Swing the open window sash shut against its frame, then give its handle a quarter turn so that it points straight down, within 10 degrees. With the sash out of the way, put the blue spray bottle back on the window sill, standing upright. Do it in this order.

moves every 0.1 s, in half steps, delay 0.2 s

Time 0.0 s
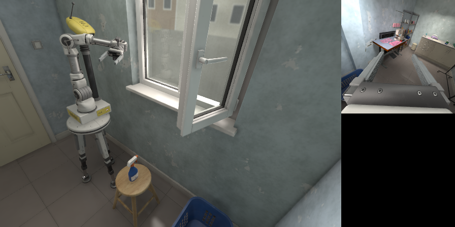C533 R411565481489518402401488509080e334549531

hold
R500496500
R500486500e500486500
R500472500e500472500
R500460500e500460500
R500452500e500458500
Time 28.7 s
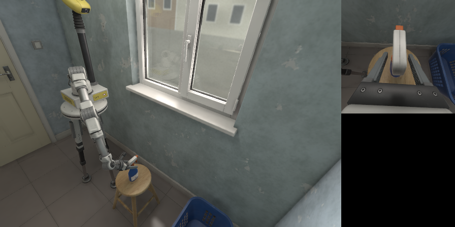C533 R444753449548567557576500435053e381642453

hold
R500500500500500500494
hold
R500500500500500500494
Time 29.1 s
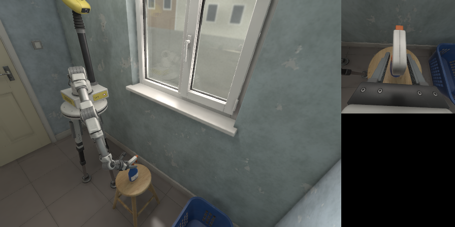C533 R444753449548567557576500435041e381642453

hold
R500500500500500500494
hold
hold
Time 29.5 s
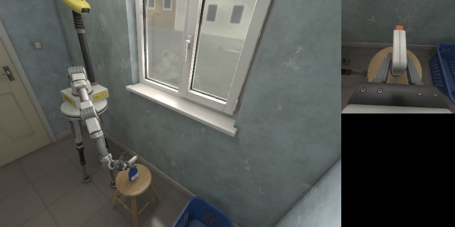C533 R444753450548567557576500435032e381642453

hold
R500492500500500500494
R500476500
R501450498
R502424496
R499418497
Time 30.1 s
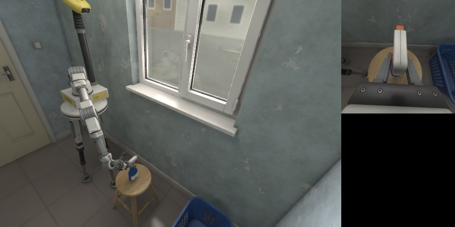C533 R444750450548567557576500435032e381635450

R498432499
R498460499
R500482500
hold
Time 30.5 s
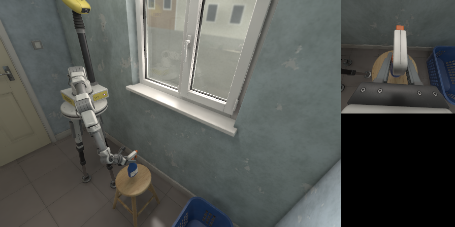C533 R444736449548567556576500435032e382620445

hold
hold
R501484503
R505468509500502500500
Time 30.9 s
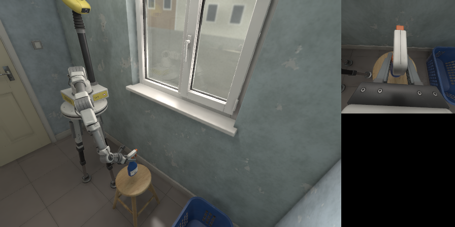C533 R444735449548567557576500435032e382620445

R510442518500504500500
R511424525500506500500
R515404529503506499500
R515394533503506499500
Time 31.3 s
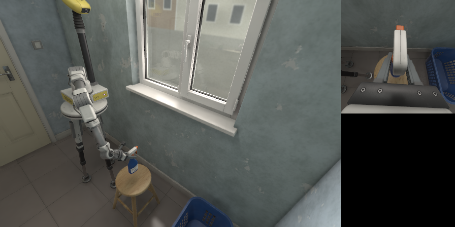C533 R445728452549567555575500434032e382612444

R517390534500508500500
R518388537500508500500
R516390536501508498500
R516390536503508499500
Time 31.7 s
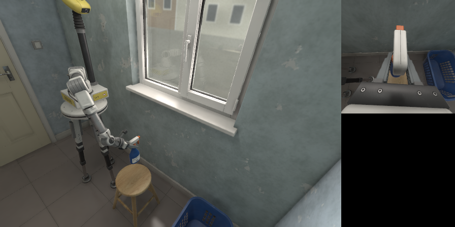C533 R449704460552567552571500429032e381585444

R517390534503508499500
R519390535500506500500
R518390537500506500500
R516390536501508498500e476412542
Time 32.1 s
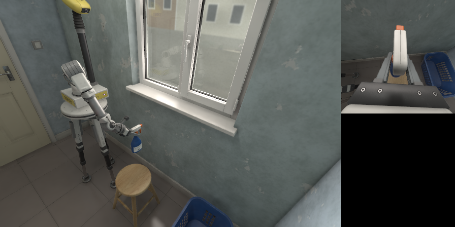C533 R453682467555567549566500425032e378564450

R516392536501508498500e473418545
R517390534501508498500
R519388535500508500500
R517392534501508498500
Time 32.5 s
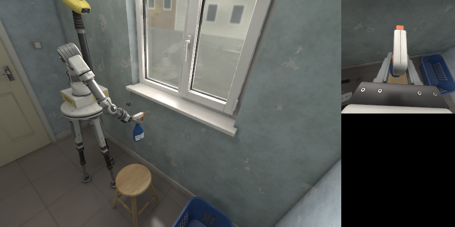C533 R456660474558567546562500422032e374546461

R516392536501508498500
R518392537501508498500
R521392540500508500500
R524396544500506500500
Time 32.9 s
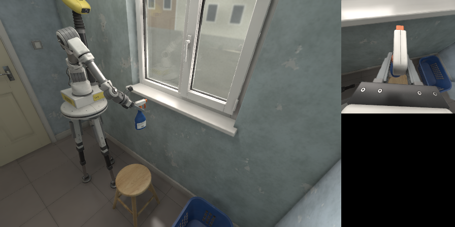C533 R460638482561567543557501418032e369531476

R527398547499508497500
R531402552499508497500
R537408559501508498500
R542414563500508500500
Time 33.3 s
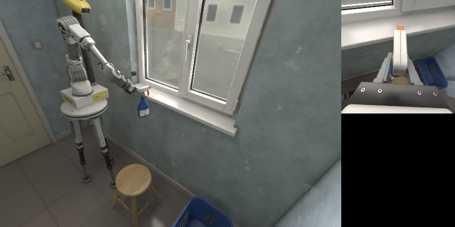C533 R465620490563567539553500415032e365522488

R547422570501510498500
R549432575501510498500
R556442580501508498500
R558454584500508500500
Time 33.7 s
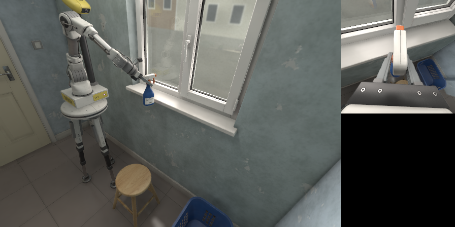C533 R475602506565567535547500412032e362517504

R563466588500508500500
R563478588501508498500
R562498586501506498500
R556518579500504500500
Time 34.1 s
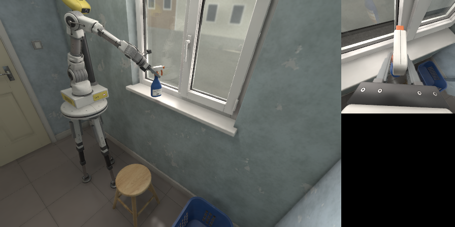C533 R488595524567567531542500409032e367517509

R538538552500504500500
R519546526
R504538506
R499524497
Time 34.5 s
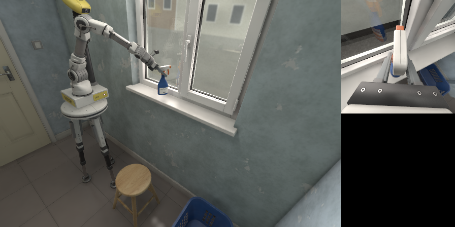C533 R497602536569566530540500408032e377521511

R498508499
hold
hold
hold
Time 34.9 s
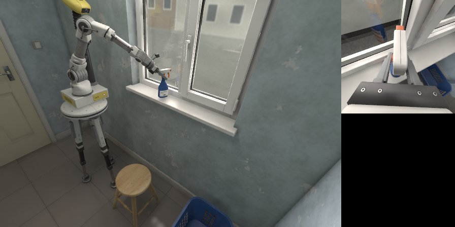C533 R497605536568567530540500408032e379522510

R498500499
R498504499
R498508499
R498508499
R498508499
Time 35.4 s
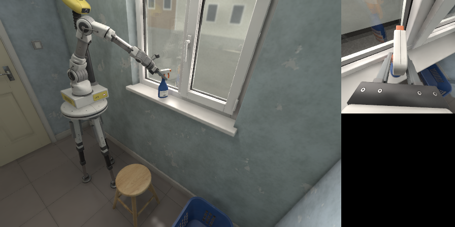C533 R497606536568567530540500408032e379522509

R498508499
R498496499
hold
hold
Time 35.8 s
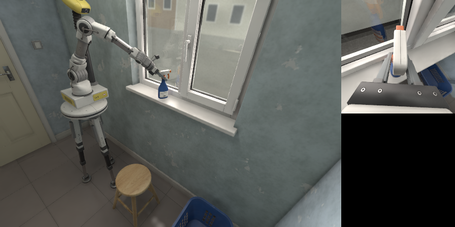C533 R497607536568567530540500408032e380523508

hold
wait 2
R498498499500500500533
R498502499
R498506499
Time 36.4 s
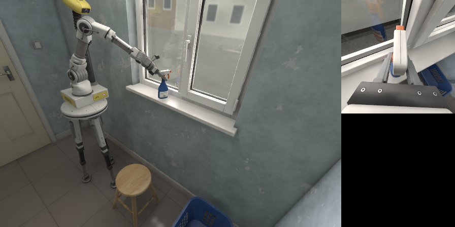C533 R497607536568567530540500408034e380522509

R500504500500500500520
R493494497
R482484492
R467468485
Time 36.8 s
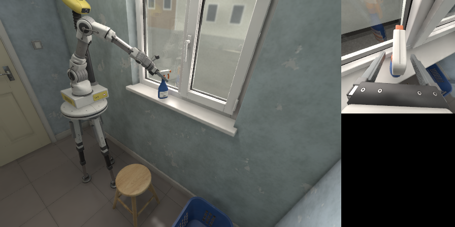C533 R497607536568567530540500408075e379522508

R454454481
R443444476
R440440473
R442442473
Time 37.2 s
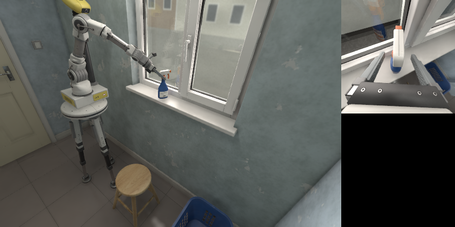C533 R489600532569567529540500408075e368517511

R447448476
R461460484
R476476489
R489488495
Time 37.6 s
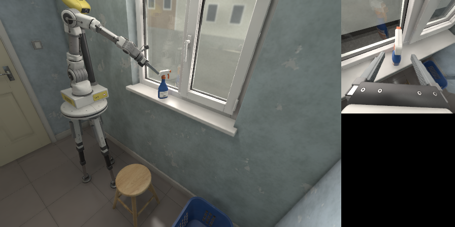C533 R478589527569567529540500408075e355513516

hold
hold
hold
hold
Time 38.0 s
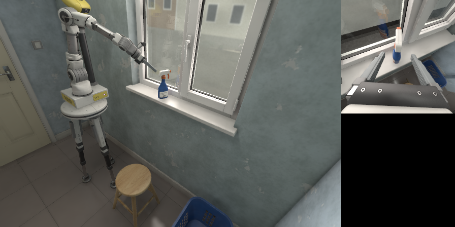C533 R476586527568567530540500408075e353513517

R500500500
hold
hold
hold
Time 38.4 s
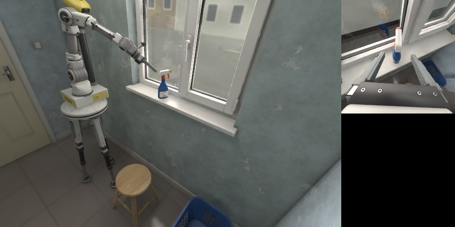C533 R476586527568567530540500408075e353513517

hold
hold
hold
hold
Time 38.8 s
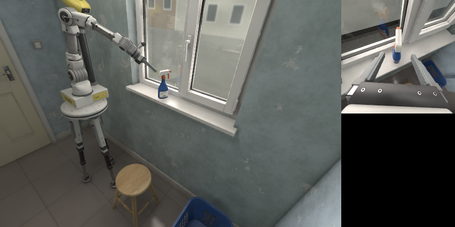C533 R476586527568567530540500408075e353513517

done
